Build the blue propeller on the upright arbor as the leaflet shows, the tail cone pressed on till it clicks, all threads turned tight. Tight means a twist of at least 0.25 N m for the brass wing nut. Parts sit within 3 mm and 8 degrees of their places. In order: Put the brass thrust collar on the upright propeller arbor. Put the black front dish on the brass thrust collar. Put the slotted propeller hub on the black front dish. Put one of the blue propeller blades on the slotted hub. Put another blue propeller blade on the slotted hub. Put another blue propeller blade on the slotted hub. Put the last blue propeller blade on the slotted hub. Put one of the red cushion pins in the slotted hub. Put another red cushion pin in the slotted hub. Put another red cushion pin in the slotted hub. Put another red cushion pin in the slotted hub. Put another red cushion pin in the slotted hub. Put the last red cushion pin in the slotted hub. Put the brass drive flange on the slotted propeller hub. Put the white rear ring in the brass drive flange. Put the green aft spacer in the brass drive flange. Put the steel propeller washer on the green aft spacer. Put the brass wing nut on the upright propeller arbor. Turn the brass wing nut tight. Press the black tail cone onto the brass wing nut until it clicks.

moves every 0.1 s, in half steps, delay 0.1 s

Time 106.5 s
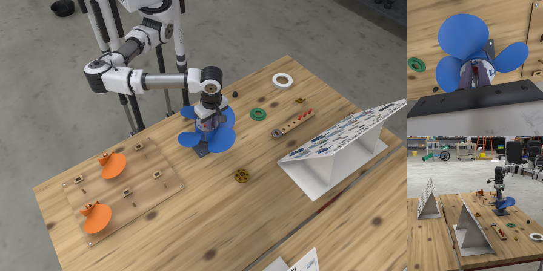C555 R504706404500600500420500440014e415657417

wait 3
R500486500
R504470500
R523464507
R550470516
R577484523
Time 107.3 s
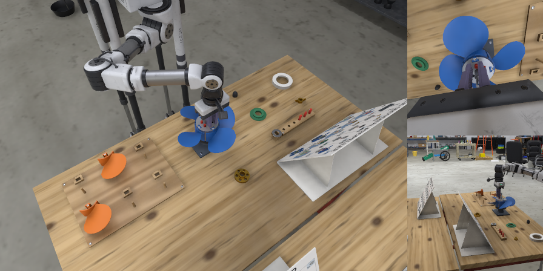C555 R509700405500600500420500440014e420653416

R596496530500502500505e590492475
R605506535e600498477
R607510534e602502483
R606514532
R606518532
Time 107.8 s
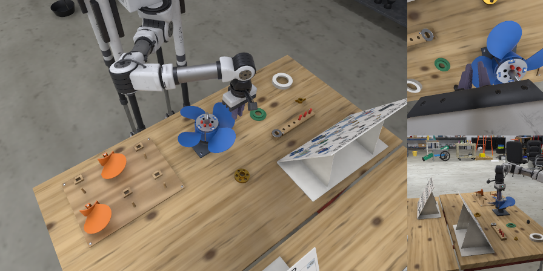C555 R536701414499600500420500441019e446652411

R604520533
R604522533
R603524531499502498500
R603526531
R601528532
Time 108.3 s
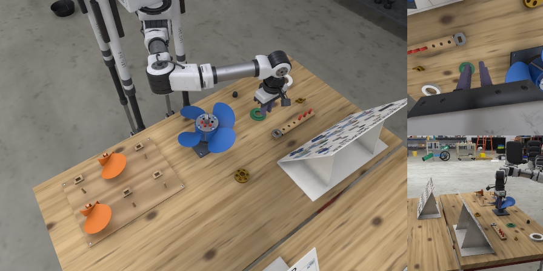C555 R561706421500600500419500441019e474654414

R601530532
R600534530
R600538528
R595542528
R583546527
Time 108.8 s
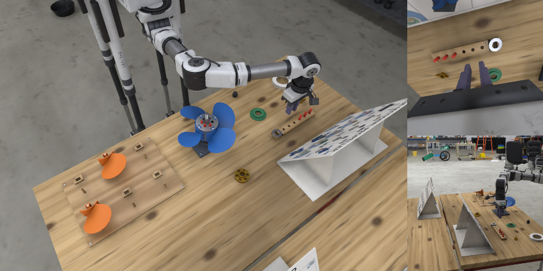C555 R588715430499600500419500441019e500659425

R559542517499502498500
R532534507
R512518501
hold
hold
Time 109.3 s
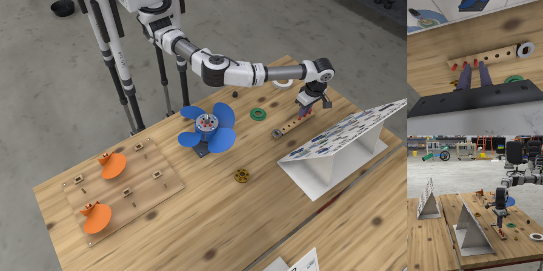C555 R599723433500600500418500442019e508663430

hold
hold
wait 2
R499508498
R499518498
R499528498
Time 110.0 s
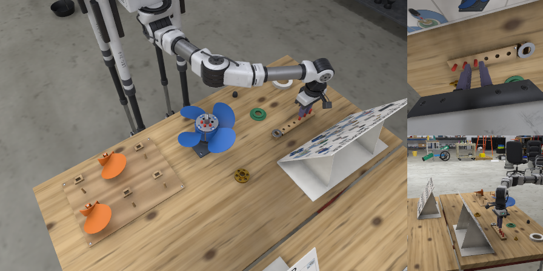C555 R598724433500600500418500442019e508664430

R500530500
R500522500
hold
hold
R500498500501500502481
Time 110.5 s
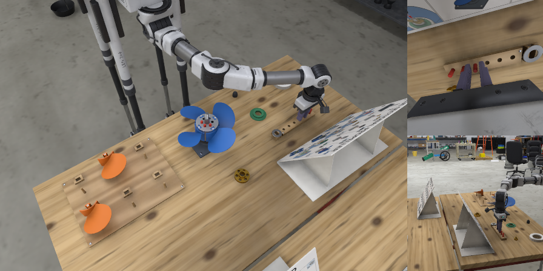C555 R598729433500600500418500442019e508666430

hold
hold
hold
hold
hold
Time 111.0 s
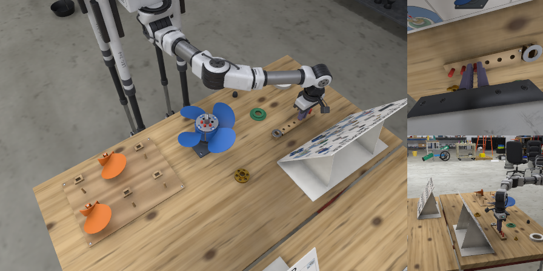C555 R598729433499600500418500442009e508666430

hold
hold
R500486500
R497466499500498500500
R485442496500494500500
R467426491500488500500
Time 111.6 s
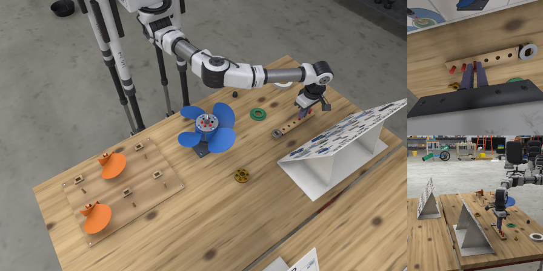C555 R596720432500600500420500440009e507662430

R443422487500480500500
R423430481500474500500e423470454
R409440476500470500500
R404448474501468502500
R400454476501468502500
